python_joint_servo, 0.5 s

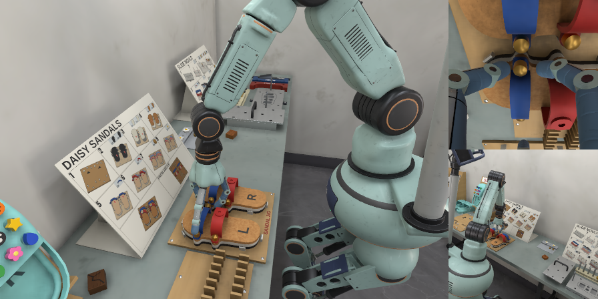R joints -24 26 114 -1 28 -126, 384 203 51, 1 7 -100, -87 49 3, 92, tips 0 -25 146, 22 12 147, -96 56 128. Torso joints 203. Base. Camera 201 724 587, 21 -81 -54, -97 -24 -1
arm.servo_j([-0.421, 0.456, 1.988, -0.021, 0.492, -2.193])
arm.gripper.move(0.092)
arm.move_thumb(0.000, -0.025, 0.146)
arm.move_index(0.022, 0.012, 0.147)
arm.move_middle(-0.096, 0.056, 0.128)
torso.move(0.203)
base.move(0.000, 0.000, 0.000)

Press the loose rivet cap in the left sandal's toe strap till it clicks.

arm.servo_j([-0.414, 0.460, 1.911, -0.015, 0.564, -2.205])
arm.move_thumb(0.000, -0.026, 0.146)
arm.move_index(0.022, 0.012, 0.146)
arm.move_middle(-0.097, 0.057, 0.126)
